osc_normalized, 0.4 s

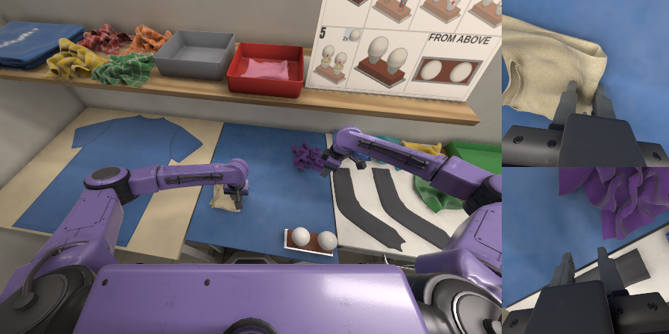R 502 -328 67, 0 0 -100, 86 -51 0, 34. L 403 60 14, 0 5 -100, -4 -100 -5, 25. Base. Head 0 57. Camera 119 -1 696, 54 0 -84, 0 -100 0

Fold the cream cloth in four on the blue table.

[0.000, 0.000, 0.000, 0.000, 0.000, 0.000, 0.27, 0.001, 0.034, -0.002, -0.004, -0.004, 0.000, 0.69, 0.000, 0.000, 0.000, 0.000, 0.000]
